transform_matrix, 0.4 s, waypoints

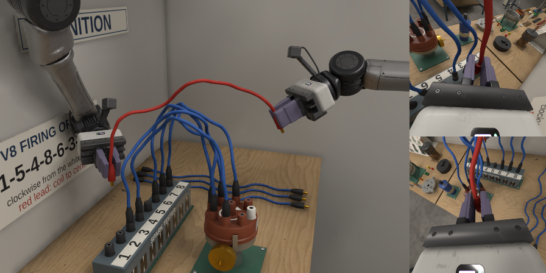R -64 14 311, -45 76 -47, 88 47 -8, 14. L -192 349 215, -73 -63 -27, -67 74 6, 15. Base. Camera -857 -17 560, 91 22 -35, 24 -97 0
right matrix: -0.161 0.879 -0.449 -0.064 0.449 0.470 0.760 0.014 0.879 -0.080 -0.471 0.311; gripper: 0.014
left matrix: -0.161 -0.669 -0.726 -0.192 -0.221 0.741 -0.634 0.349 0.962 0.058 -0.268 0.215; gripper: 0.015
base: 0.000 0.000 0.000

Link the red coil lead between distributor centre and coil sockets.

right matrix: -0.107 0.830 -0.548 -0.133 0.270 0.554 0.787 0.021 0.957 -0.064 -0.283 0.298; gripper: 0.000
left matrix: -0.026 -0.693 -0.721 -0.325 0.018 0.720 -0.693 0.298 0.999 -0.031 -0.006 0.204; gripper: 0.000
